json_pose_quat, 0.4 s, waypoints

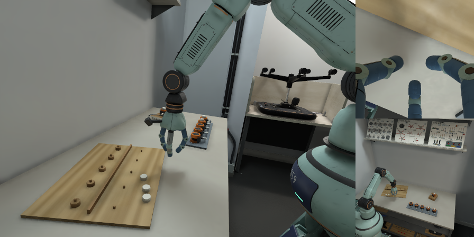R 494 -40 92, -1 -1 -100, 11 -99 1, 34, tips 0 -25 147, 22 12 146, -22 12 146. Base. Camera 341 527 391, 23 -93 -29, -96 -26 9
{"arm": {"position": [0.494, -0.040, 0.092], "rotation": [0.004, 0.998, 0.057, -0.004], "gripper": 0.034, "thumb": [0.000, -0.025, 0.147], "index": [0.022, 0.012, 0.146], "middle": [-0.022, 0.012, 0.146]}, "base": [0.000, 0.000, 0.000]}

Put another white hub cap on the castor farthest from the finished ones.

{"arm": {"position": [0.508, 0.119, 0.084], "rotation": [0.000, 0.993, 0.118, -0.001], "index": [0.022, 0.013, 0.147]}}
